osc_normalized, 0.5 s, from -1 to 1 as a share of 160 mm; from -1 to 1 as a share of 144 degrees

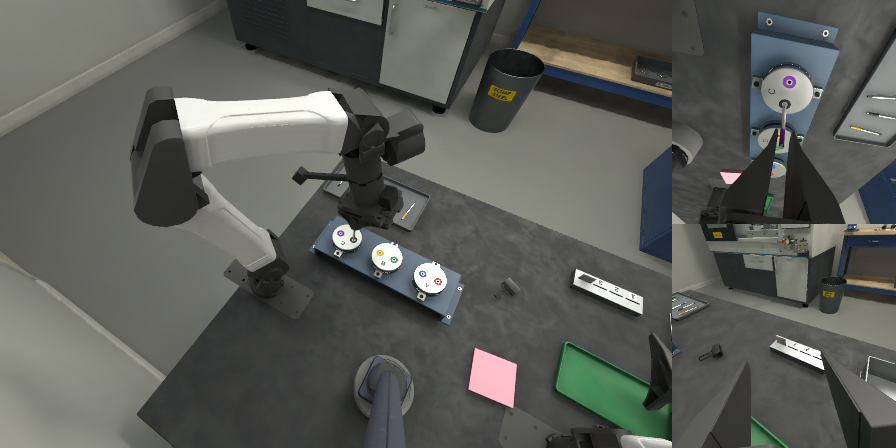R 283 -368 128, 80 53 -27, 58 -80 14, 75. L 222 180 117, -1 -25 -97, 100 -3 0, 14. Camera -99 36 633, 48 28 -83, 51 -86 0

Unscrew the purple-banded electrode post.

[0.000, 0.000, 0.000, 0.000, 0.000, 0.000, -1.00, -0.015, -0.007, -0.001, -0.007, 0.005, -0.376, 0.74]
